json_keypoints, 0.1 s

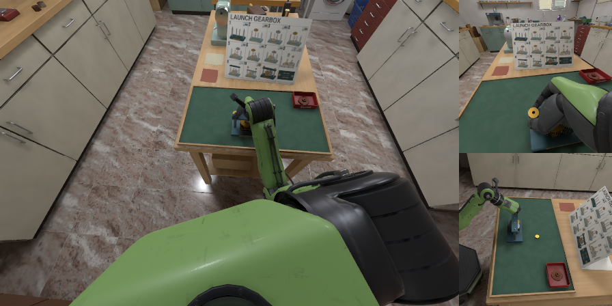R 534 -174 127, 33 43 -84, 70 -71 -8, 11, tips 14 29 124, 15 66 126, 6 44 68, -10 40 60. Base. Camera 110 -18 639, 43 -13 -89, -29 -96 0
{"arm": {"points": [493.6, -225.6, 227.8, 522.9, -163.6, 128.2, 544.4, -185.4, 125.6], "thumb": [14.4, 29.1, 124.0], "index": [15.4, 65.6, 125.7], "middle": [6.4, 44.0, 68.3], "ring": [-9.7, 40.3, 59.8]}, "base": [0.0, 0.0, 0.000]}

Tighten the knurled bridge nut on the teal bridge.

{"arm": {"points": [518.6, -203.4, 243.4, 519.2, -165.3, 128.2, 551.1, -181.5, 128.6], "thumb": [14.9, 25.1, 124.0], "index": [15.5, 68.5, 125.7], "middle": [6.3, 44.1, 68.6], "ring": [-9.7, 40.4, 60.1]}, "base": [0.0, -0.1, 0.000]}
